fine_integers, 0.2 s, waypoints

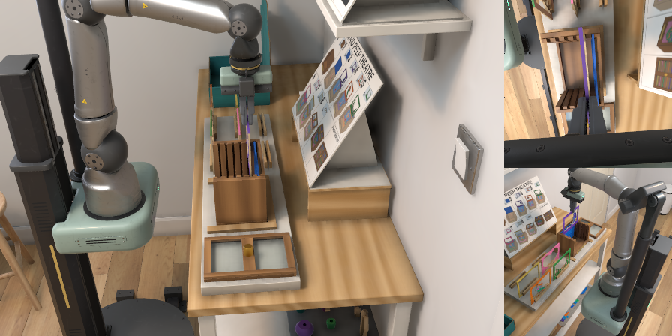R 405 -120 271, 0 0 -100, 100 1 0, 3. Camera 374 -1285 871, 3 85 -53, 100 -5 -3
40482,-12048,27144,-22127,-22240,-25,283

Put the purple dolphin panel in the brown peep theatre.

40482,-12048,23844,-22136,-22241,-33,0
